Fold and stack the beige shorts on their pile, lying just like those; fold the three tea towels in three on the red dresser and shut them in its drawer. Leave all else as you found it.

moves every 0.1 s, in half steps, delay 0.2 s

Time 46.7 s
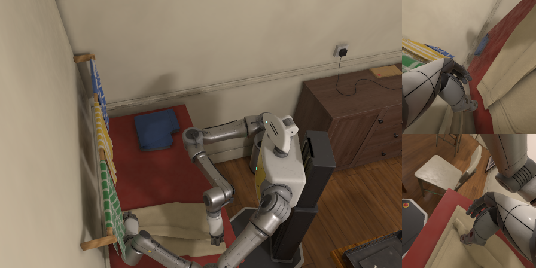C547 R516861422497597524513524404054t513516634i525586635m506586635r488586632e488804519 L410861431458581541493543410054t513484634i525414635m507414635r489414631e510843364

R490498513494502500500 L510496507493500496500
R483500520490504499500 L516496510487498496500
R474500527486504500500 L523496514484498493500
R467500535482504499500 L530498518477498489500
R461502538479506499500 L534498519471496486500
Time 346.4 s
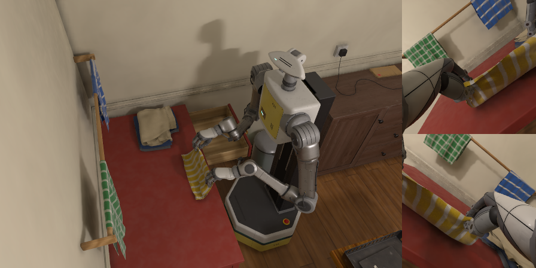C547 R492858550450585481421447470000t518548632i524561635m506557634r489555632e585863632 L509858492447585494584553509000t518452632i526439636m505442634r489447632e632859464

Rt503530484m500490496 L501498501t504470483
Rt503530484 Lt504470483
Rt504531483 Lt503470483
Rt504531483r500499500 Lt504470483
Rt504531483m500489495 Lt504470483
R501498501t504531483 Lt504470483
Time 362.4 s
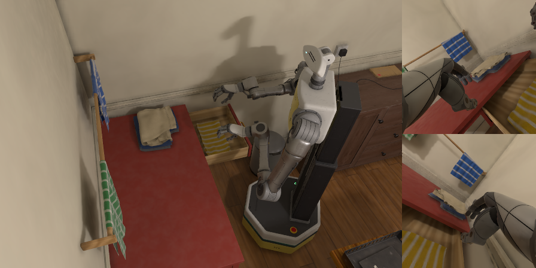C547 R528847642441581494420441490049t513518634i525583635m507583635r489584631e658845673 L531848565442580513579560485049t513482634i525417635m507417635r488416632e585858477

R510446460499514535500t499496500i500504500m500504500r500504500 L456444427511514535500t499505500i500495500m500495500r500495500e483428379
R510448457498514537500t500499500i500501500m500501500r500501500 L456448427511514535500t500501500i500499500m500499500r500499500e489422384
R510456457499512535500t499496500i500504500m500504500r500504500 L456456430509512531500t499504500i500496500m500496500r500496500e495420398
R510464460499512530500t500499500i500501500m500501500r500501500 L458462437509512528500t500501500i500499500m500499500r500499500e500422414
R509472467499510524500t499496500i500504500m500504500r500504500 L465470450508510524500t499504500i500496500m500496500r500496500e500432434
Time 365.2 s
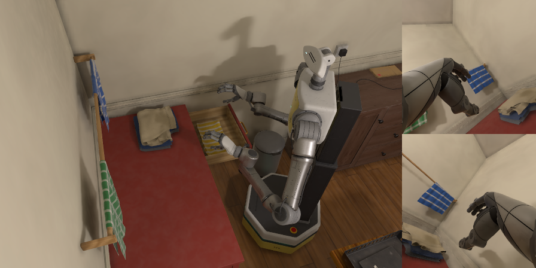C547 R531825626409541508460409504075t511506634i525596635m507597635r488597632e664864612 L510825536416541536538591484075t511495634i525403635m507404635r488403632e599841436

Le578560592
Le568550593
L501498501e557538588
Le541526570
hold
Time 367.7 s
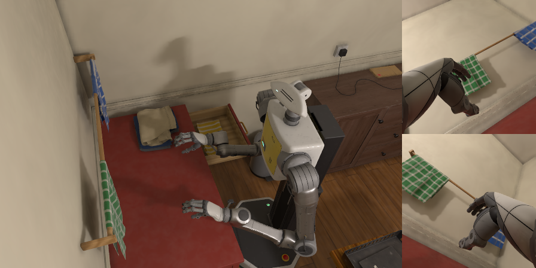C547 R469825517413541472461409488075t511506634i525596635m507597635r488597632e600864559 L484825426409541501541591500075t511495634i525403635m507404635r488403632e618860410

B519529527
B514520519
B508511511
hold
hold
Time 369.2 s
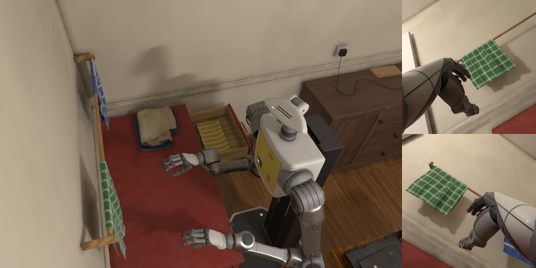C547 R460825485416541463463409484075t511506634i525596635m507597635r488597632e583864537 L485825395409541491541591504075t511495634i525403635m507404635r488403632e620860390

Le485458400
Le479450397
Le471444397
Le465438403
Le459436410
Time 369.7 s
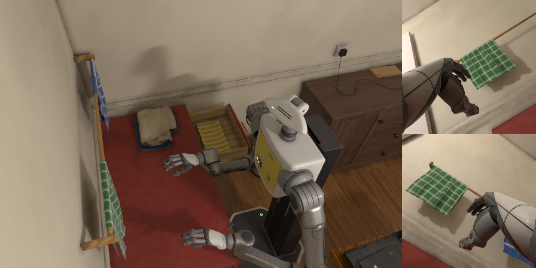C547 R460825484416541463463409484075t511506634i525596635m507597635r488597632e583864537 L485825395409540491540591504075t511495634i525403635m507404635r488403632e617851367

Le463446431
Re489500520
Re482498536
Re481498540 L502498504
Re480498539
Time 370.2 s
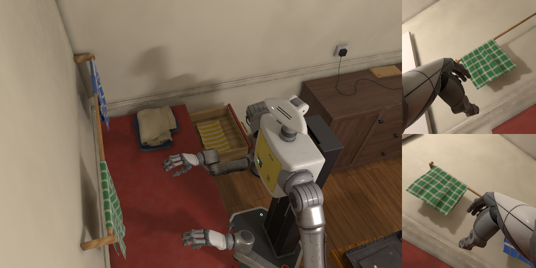C547 R460825484416541463463409484075t511506634i525596635m507597635r488597632e583864538 L485825395409541491540591504075t511495634i525403635m507404635r488403632e609837348

Re477496542
Re474494547
Re470492554
Re462488563
Re453482572
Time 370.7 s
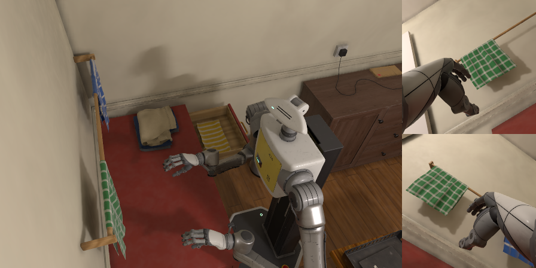C547 R460825484416541463463409484075t511506634i525596635m507597635r488597632e577863550 L485825395409541491541591504075t511495634i525403635m507404635r488403632e609837348

Re441474582
Re430464588
Re420456589
R500498500e415448582
R497498494e435464548 L497496500
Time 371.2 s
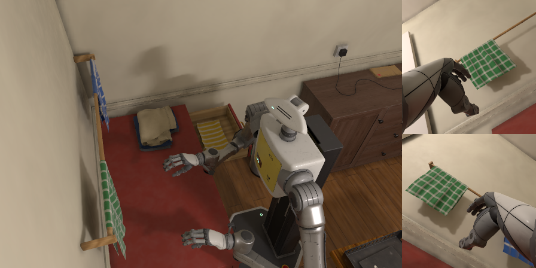C547 R460825484416541463463409484075t511506634i525596635m507597635r488597632e564858569 L485825395409541491541591504075t511495634i525403635m507404635r488403632e609837348

R494496489500500503500e465490508 L490494499500500503500
R487492476497500506500 L482492496499500507500
R478488465497500509500 L472488495499498510500
R468486453496500510500 L459486491499498513500e458506501
R461484443495498514500 L447484491499498516500e448504500
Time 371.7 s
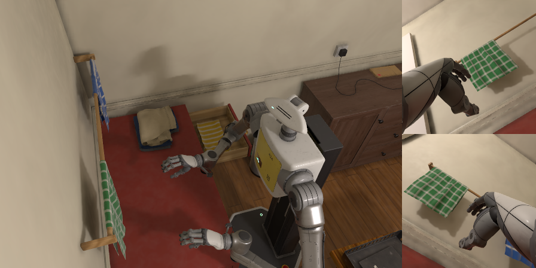C547 R458824481415537463466407485075t511506634i525596635m507597635r488597632e550852578 L482824395408538491537593503075t511495634i525403635m507404635r488403632e607838348

R452484437492498517500 L439482489498500517500
R448484436492500517500 L435482487498500520500
R446488440492500520500e420490451 L435486487498498523500
R445490445489500523500 L435490487496498524500
R441496452488500527500 L433494489496498527500
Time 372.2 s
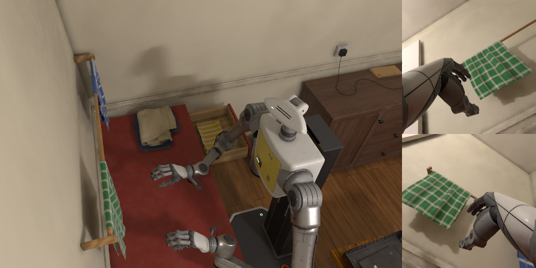C547 R445820464411522461479403491075t511506634i525596635m507597635r488597632e536855562 L465819391403522489522598502075t511495634i525403635m507404635r488403632e593839349

R441498455488500530500e407464455 L432496487496496533500e411486509
R442500456488502533500e408460448 L433496489495496537500e404482513
R443500459488502533500 L433498489494496535500
R446500464487502531500 L439500489494496533500
R450498469488502527500 L445498491496498530500
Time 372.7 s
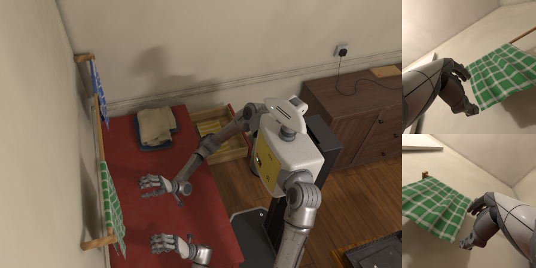C547 R429818451408491462508400503075t511506634i525596635m507597635r488597632e512847550 L447817388401491485491600498075t511495634i525403635m507404635r488403632e571837352

R460500475492502523500 L455498492498498526500
R467500482493502519500 L465498494498498520500
R476500491495500511500 L474498498496498513500
R484498496496500507500 L484498499499498507500
R494498497 L494498500500498503500
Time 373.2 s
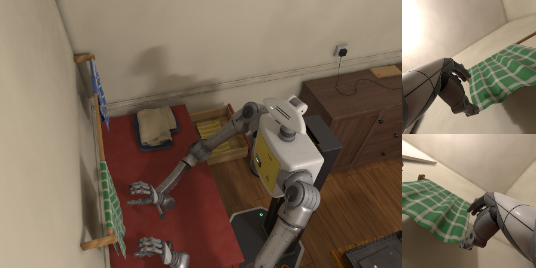C547 R417818444413466465531406512075t511506634i525596635m507597635r488597632e498839530 L434817385407466485467594494075t511495634i525403635m507404635r488403632e551835361

R500496500
hold
L501498501500500500500
hold
hold
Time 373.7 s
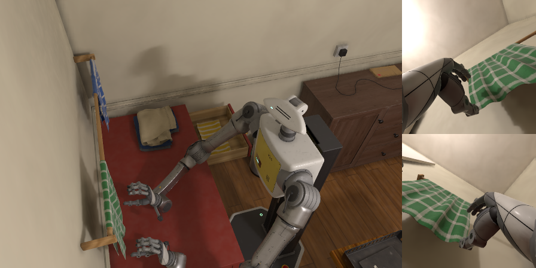C547 R415818443414464465533407514075t511506634i525596635m507597635r488597632e496837526 L432817385408464484465593494075t511495634i525403635m507404635r488403632e547834363

R494500500 L493498499
R484500496 L484500496
R476498493 L474500495
R470498491 L467500494
R469498489 L463496495
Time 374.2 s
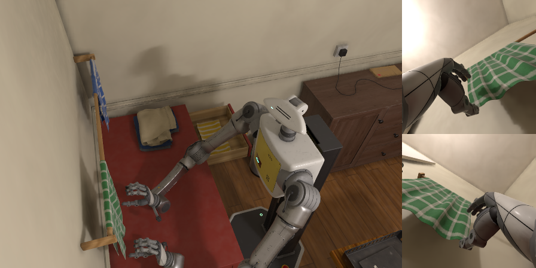C547 R413818442413464465533407513075t511506634i525596635m507597635r488597632e495836525 L429817384408464484465593494075t511495634i525403635m507404635r488403632e545834364

R469498489 L465498494
R473496491 L469496495
R479494493i500499500m500499500r500499500 L476494496i500502500m500501500
R487488496r500498500 L486488497r500502500
R497480500t500508500i500495500m500497500r500494500 L496480499t500493500i500506501m499503500r500506500
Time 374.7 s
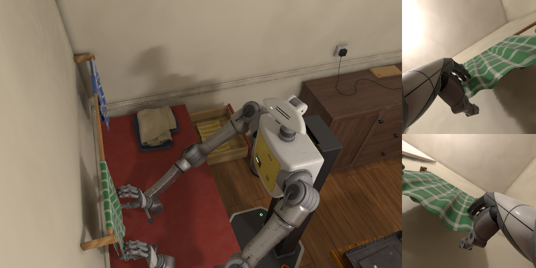C547 R404818439414464465534407514075t511506634i525596635m507597635r488597632e491830515 L420817382408464484464593494075t511495634i525403635m507404635r488403632e535830370

R503474503t500501500i500497500r500498500 L503474500t500499500i500503500r500502500
R503474503t501503500i500497500m500496500r500498500 L503472503t501497500i500503500m500503500r500503500
R500474503t500503500i500497500m500498500r500497500 L501474501t500497500m500501500r500503500
R500474503t501518499i499489500m500495500r500495500 L500476500t501481499i499510500m500505500r500506500
Rt502533494i499481498m500491498r500495500 Lt502466494i499519498m500510498r500505500
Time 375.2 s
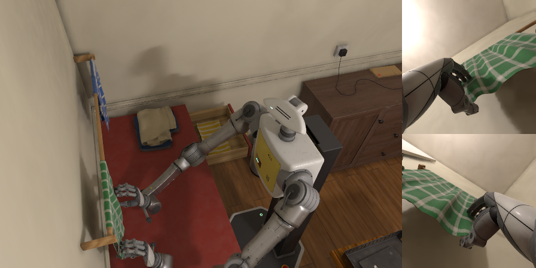C547 R403813439413464465533407513068t512509634i525592635m507593635r489593632e490829516 L418812381408464484465593494068t512492634i525408635m506407635r488407632e534828369

R503496503t503540490i499476496m499486498r500494500 Lt503460490i499524496m500514498r500506500
R503502503t499492500i501503500m500500501r500498500 L503502500t502470490i499521495m500516497r500507500
R501504501t497481504i501508502m500498502r500495500 L503504500t500487496i499512498m500512499r500508500
R501504501m500500501 L501504501t497502502i500502501m500506500
R503504503t499495502i500500501m500499500r500499500 L501504501t496514506i501495503m500500502r500504500
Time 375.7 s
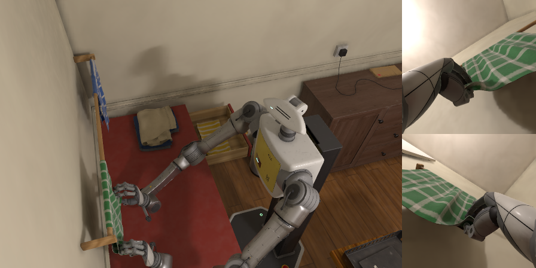C547 R402812439413464465533407513029t516535631i524576634m506584635r489586632e489829517 L418811381408464484465593494005t519450626i523434631m506424633r488417632e534827368

R503502503t500501500i500497500m500497500r500498500 L501504501t495524507i501488503m500494502r500501500
R503504503t500505500m500498500r500495500 L504502501t497518505i501492502m500499502r500505500
R503504503t502519496i499491498m500493499r500492500 L504502501t498512503i501494501m500498501r500502500
R503504503t503532491i499484496m500491497 L503504500t500502501i501500500
R500502503t504537486i498479494m500488497r500495500 L501504501i500502500m500502500r500502500
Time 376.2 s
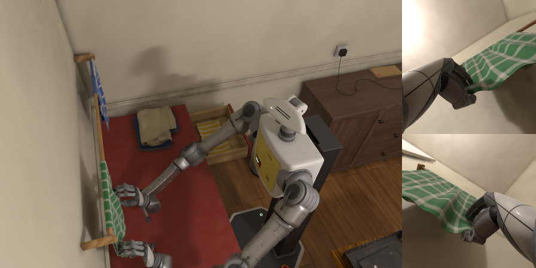C547 R402813439413464465533407514040t514524634i525579635m506581635r489580632e489828516 L418812381408464484465593494031t515472634i524425635m506424635r489423632e534827369

R500502503t502527488i499483495m500489497r500495500 L501502501t501492498i499504499r500506500
R503504503t500514494i499489497m500491499r500494500 L501502501t502480495i499510498m500506499
R503504503t500513495i499487496m500494499r500494500 L501504501t503468489i498516495m500509497r500505500
R503504503t500513494i498485495m500494499r500494500 L503504503t503467486i498518494m500510496
R503502503t500514494i498484495m500494499r500495500 L503504503t502477489i499514495m500509497r500503500
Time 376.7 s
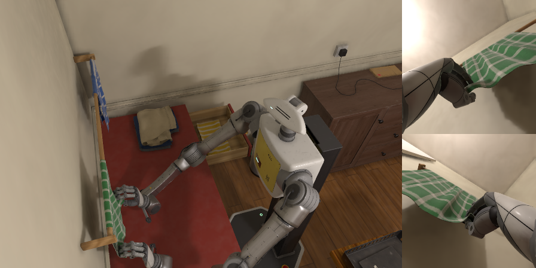C547 R402815439413464465533407513000t520553626i524565633m506566632r489571632e489828515 L418814381408464484465593494015t517461632i524432634m506428635r489429632e534827369

R503502503t500515492i498482494m499493498r500496500 L503504500t501481490i499514495m500506498r500504500
R501504501t501516492m499493498r500497500 L503502500t501481490i499515495m500505499r500504500
R501504501t501518491i498480492m499492497r500497500 L501502501t501481490i498516494m500505499r500504500
R503504503t501518491m500492497 L501504501t501480490i498517494m500506499r500503500
Rt501518491m500491497r500498500 L504502501t501480490i497517494r500503500
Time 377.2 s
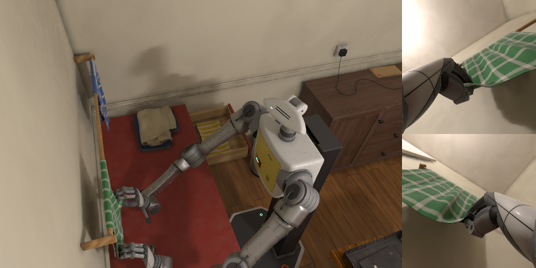C547 R402817439413464465533407513000t520553627i525565634m506565634r489564632e489828514 L418816380408464484465593494000t519449628i525436633m507437632r489434632e533828370

R503500503t501518490i496480492 Lt502479489i497518493m499506498r500503500
Rt501518490r500498500 L504498501t502478489i497519493m499507498r500503500
Rt501519490m500490496 Lt502478488
Rt501519490i496479492 Lt502478488i497520492r500502499
Rt501519490 Lt502477488i495520492m500507497r500502499
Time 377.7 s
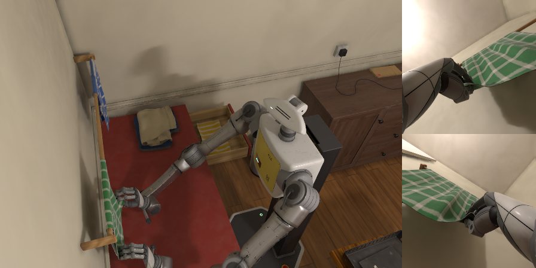C547 R402818439413464465533407513000t520554628i526565635m506565634r489561632e490828513 L418816380408464484465593494000t519448629i526437634m506440633r489439632e533828371

Rt501520490m500490496r500499500 Lt502477488m500508497r500502500
Rt501520490m500490496 Lt502477488r500502500
Rt501520489i494481492r500498500 Lt502477487i498521491r500502500
Rt502520489i493480492m499490496 Lt502478487i498522491m500507497
Rt502521488 Lt502478487i498523490
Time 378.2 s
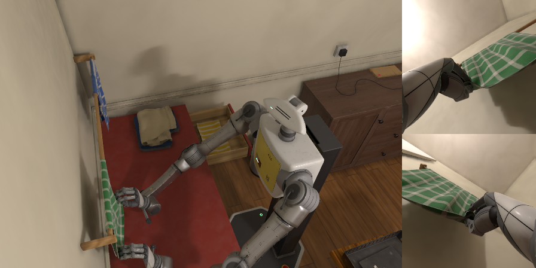C547 R402818439413464465533407513000t520555628i528562635m507563634r489560632e490828513 L418817381408464485465593494000t520446629i523436635m506442633r489442631e533828371

Rt502521488i494479491m499490496r500499500 Lt502478487m500508497r500501500
Rt502522488i497477490 Lt502477487
R506496503t502522488r500499500 Lt502477487i491518492r500502500
Rt502522488 Lt502477487m500509496
R503496503t502522487 Lt502477487
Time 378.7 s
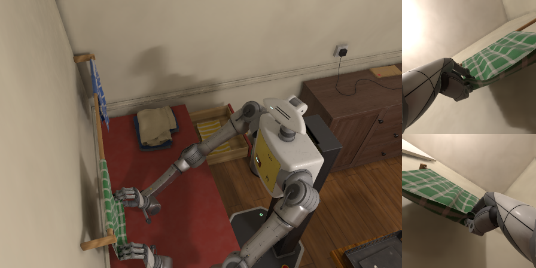C547 R402818439413464465533407513000t520554629i517563635m506557633r489558632e490828513 L418816380408464484465593494000t520445629i532442634m506442634r489443631e533828371

Rt502522487 Lt502477486i492519491
Rt502522487 Lt502477486i493520491
Rt502522487 Lt502477486
Rt502522487 Lt502477486i493522490
Rt502522487 Lt502477486i490518491m499510495r500501500
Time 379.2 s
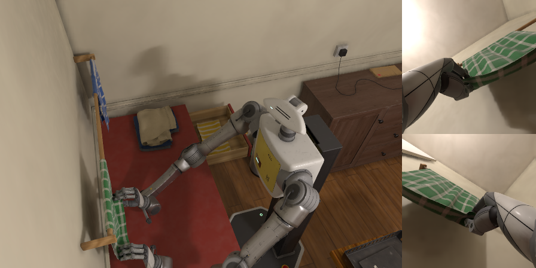C547 R402817439413464465533407513000t520554629i518564635m505557633r489558632e490828514 L418817380408464484465593494000t520444629i530440635m507441634r489445631e533828371

Rt502522487 Lt502477486
Rt502522487 Lt502477486
Rt502522487 Lt502477486i489517492
Rt502522487 Lt502477486
Rt502522487 Lt502477486i491519491
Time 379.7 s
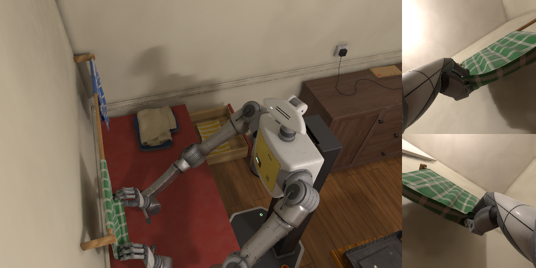C547 R402817439413464465533407513000t520554629i518564635m505557633r489558632e490828514 L418817380408464484465593494000t520444629i532442635m506441634r489446631e533828371

Rt502522487 Lt502476486i497526488
Rt502522487 Lt502476486
Rt502522487 Lt502476486
Rt502522487 Lt502476486
Rt502522487 Lt502476486
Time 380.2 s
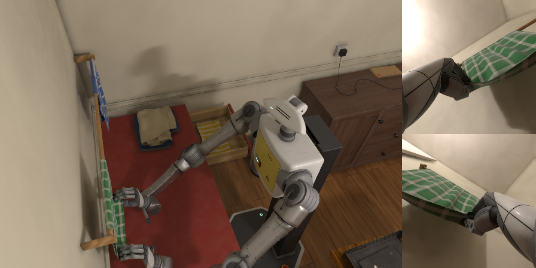C547 R402817439413464465533407513000t520554629i518564635m505557633r489558632e490828514 L418817380408464484465593494000t520445630i522435636m506443634r489446631e533828371

Rt502522487 Lt502476486
Rt502522487 Lt502476486
Rt502522487 Lt502476486
Rt502522487 Lt502476486
Rt502522487 Lt502476486
Rt502522487 Lt502476486 B497499500
Rt502522487 Lt502476486 B488495501
Rt502522487 Lt502476486 B476490501
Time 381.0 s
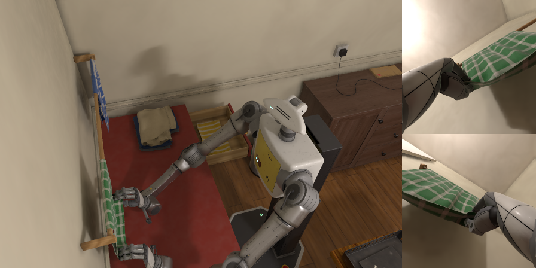C547 R402817439413464465533407513000t520554629i518564635m505557633r489558632e490828514 L418817380408464484465593494000t520445630i522435636m506443634r489446631e533828371

Rt502522487 Lt502476486 B464485501
Rt502522487 Lt502476486 B454481501
Rt502522487 Lt502476486 B447478502
Rt502522487 Lt502476486 B444477502
Rt502522487 Lt502476486 B443477502
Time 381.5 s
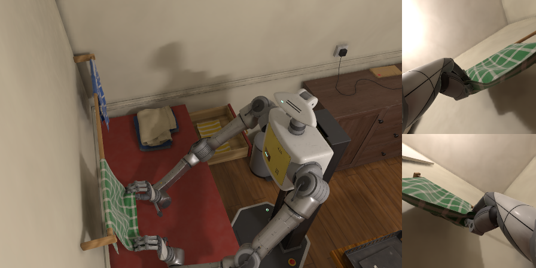C547 R417817450414464465533407514000t520554629i518564635m505557633r489558632e502829524 L433816391408464484465593494000t520445630i522435636m506443634r489446631e547828380

Rt502522487 Lt502476486 B444477502
Rt502522487 Lt502476486 B450479502
Rt502522487 Lt502476486 B458483502
Rt502522487 Lt502476486 B469487501
Rt502522487 Lt502476486 B481492500
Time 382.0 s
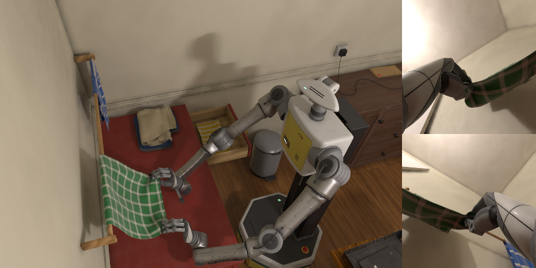C547 R443817468414464464533407514000t520554629i518564635m505557633r489558632e527828542 L459816410408464483465593493000t520445630i522435636m506443634r489446631e572828400

Rt502522487 Lt502476486
Rt502522487 Lt502476486
Rt502522487 Lt502476486
Rt502522487 Lt502476486
Rt502522487 Lt502476486
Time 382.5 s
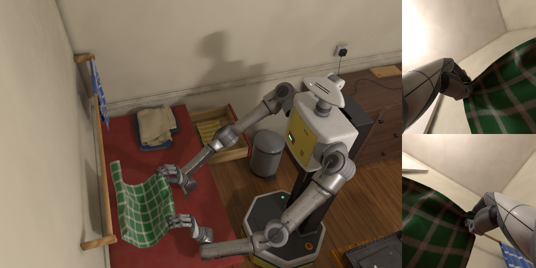C547 R447818472414465464533406514000t520554629i518564635m505557633r489558632e534828547 L464817413408465483465594493000t520444630i522435636m506442634r489446631e579828406

Rt502522487 Lt502476486
Rt502522487 Lt502476486
Rt502522487 Lt502476486
Rt502522487 Lt502476486
Rt502522487 Lt502476486
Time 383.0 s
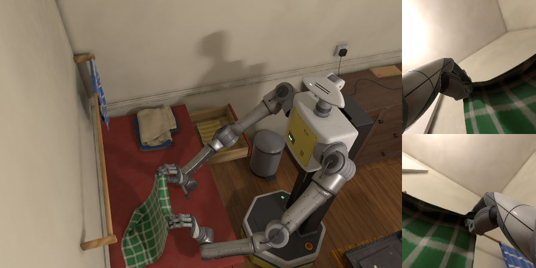C547 R448817472414464464533407514000t520554629i518564635m505557633r489558632e534828548 L464817413408464483465593493000t520444630i522435636m506443634r489446631e580828405

Rt502522487 Lt502476486
Rt502522487 Lt502476486
Rt502522487 Lt502476486
R507496504t502522487 L506496503t502476486
R511492505t502522487 L511494505t502476486
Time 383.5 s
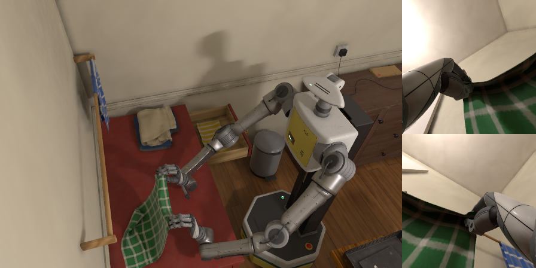C547 R448817472414464464533407514000t520554629i518564635m505557633r489558632e534828548 L464816413408464483465593493000t520444630i522435636m506443634r489446631e580828405

R520488508500498500500t502522487 L521490509500502500500t502476486
R530484512500496500500t502522487 L529486511500504500500t502476486
R539482518500496500500t502522487 L538480512500504500500t502476486
R546476522500496500500t502522487 L548476516500506500500t502476486
R551472524500494500500t502522487 L556474520500508500500t502476486
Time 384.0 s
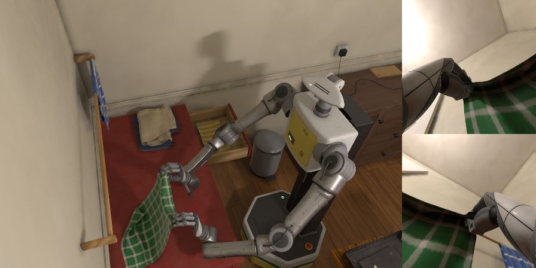C547 R452815474414465462532406514000t520554629i518564635m505557633r489558632e536831554 L469815415408465484465594494000t520444630i522435636m506443634r489446631e584829402

R559468526499494501500t502522487 L558470523499508501500t502476486
R560468527500494503500t502522487 L561468523499508501500t502476486
R557466527500492503500t502522487 L561468523499508501500t502476486
R557466527499492501500t502522487 L558468523499508501500t502476486
R557466527499494501500t502522487 L558466523499508501500t502476486
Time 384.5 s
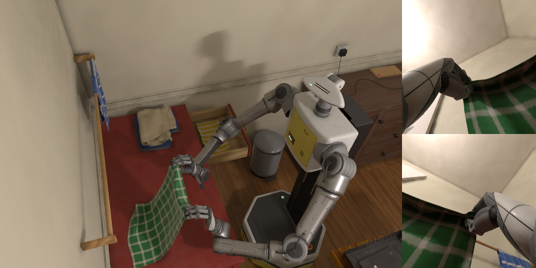C547 R467808480416466458531406515000t520555629i518564635m505557633r489558632e540836571 L484807421407466490466594496000t520444630i522435636m506443634r489446631e597831391

R557466527499494501500t502522487 L558466523499508501500t502476486
R557464527499494501500t502522487e519506543 L558466523499508501500t502476486
R556462529500494503500t502522487e519504541 L556464523501508501500t502476486
R556464529500494503500t502522487 L556462523500506503500t502476486
R554462527497494503500t502522487 L556464526499506504500t502476486
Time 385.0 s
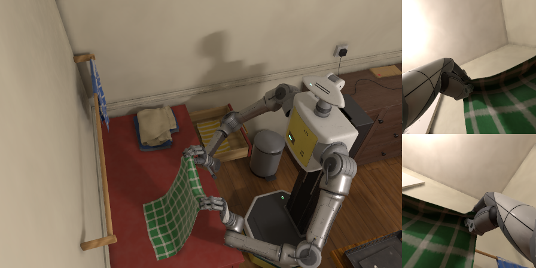C547 R482799487418466454529406517000t520555629i518564635m505557633r489558632e545838585 L499799427406466496466594498000t520444630i522435636m506443634r489446631e609830383

R553460526496494504500t502522487 L554460524500506506500t502476486
R551458527497494506500t502522487 L553458523502506507500t502476486
R550454529496494507500t502522487 L551456524499504507500t502476486
R550454529496496507500t502522487 L551454527499504507500t502476486e517500494
R550456529497496506500t502522487 L553454526499506507500t502476486
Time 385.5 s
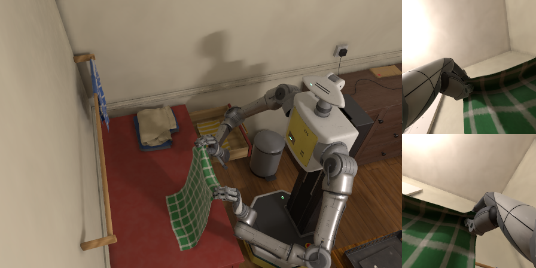C547 R496788494421464450531407520000t520555629i518564635m505557633r489558632e550838596 L513789433407463501463593501000t520444630i522435636m506443634r489446631e617829379

R552458530497496506500t502522487 L553456526500506508500t502476486
R552460530494496506500t502522487 L551460527502506507500t502476486
R552466530494496506500t502522487 L551466527500504506500t502476486
R553470531496494507500t502522487 L553470526499504507500t502476486
R556474531t502522487 L557474527500504506500t502476486
